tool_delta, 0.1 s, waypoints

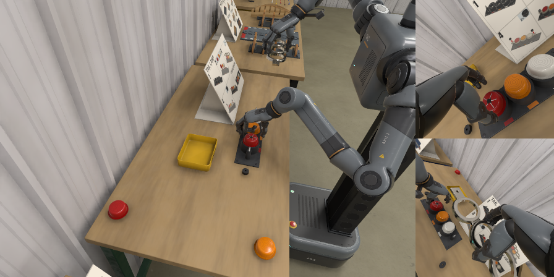R 305 437 1034, 0 100 -1, -98 0 -20, 70, tips 17 5 124, 28 91 125, 6 91 124, -13 42 56. L 200 671 774, 0 100 0, 96 0 -28, 72, tips 17 -2 124, 28 -91 125, 6 -91 125, -13 -41 67. Base. Camera 767, 2 68 74, 100 -3 0

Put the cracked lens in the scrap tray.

R501500499500500499486t501521499i499491501m500490499r500500501 L499501508500500500499t500498500i500501500m500501500r500500500 B500500500
